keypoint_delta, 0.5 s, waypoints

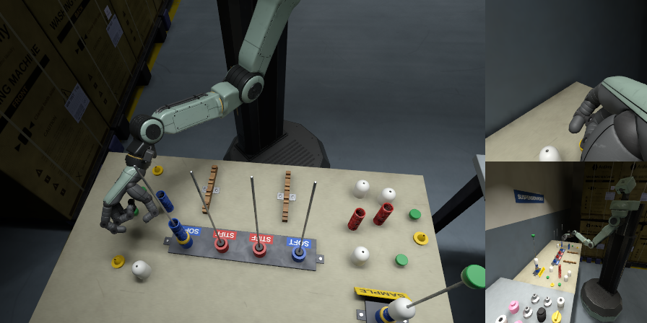R -341 743 305, 28 72 -64, -92 0 -40, 28, tips 22 24 129, 22 89 130, 8 53 88, -13 49 78. Base. Camera 888, -7 83 56, 100 8 0

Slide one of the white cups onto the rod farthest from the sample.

R471496455502503503493503500t500500500i500500499m500500501r500499501 B500500500
